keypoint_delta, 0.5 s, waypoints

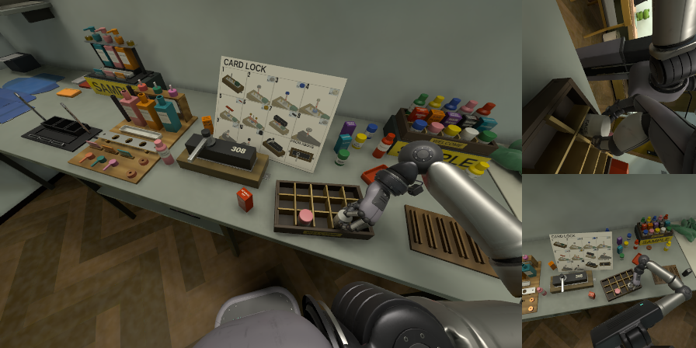R 214 423 195, -46 86 19, -42 -2 -91, 29, tips 12 17 104, 20 59 106, 6 59 105, -8 37 46. Base. Head -13 52. Camera 493, 0 78 62, 100 0 0

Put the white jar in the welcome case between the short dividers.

R499511500495499485508500514t501514497i499491498m500495499r500500500 B500500500
